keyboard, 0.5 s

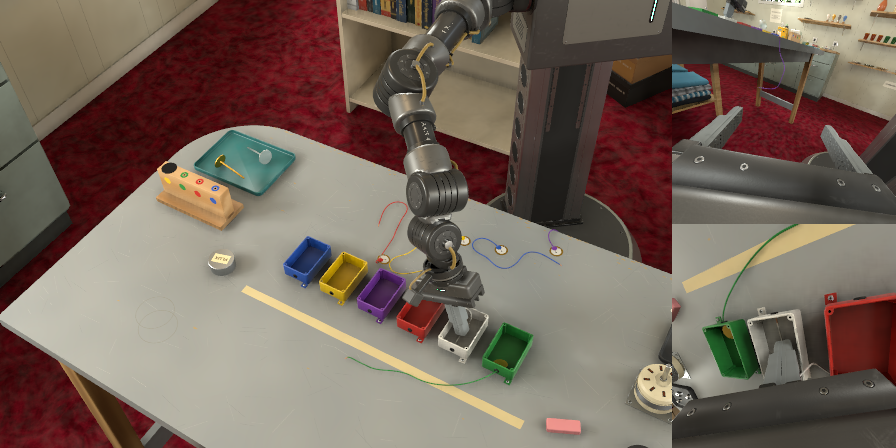R 133 1192 823, 22 93 -29, -80 34 49, 0. L 674 1317 1088, -99 13 7, 7 3 100, 110. Camera 2062, -6 73 68, 100 8 0

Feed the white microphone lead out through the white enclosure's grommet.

R> a2 s3
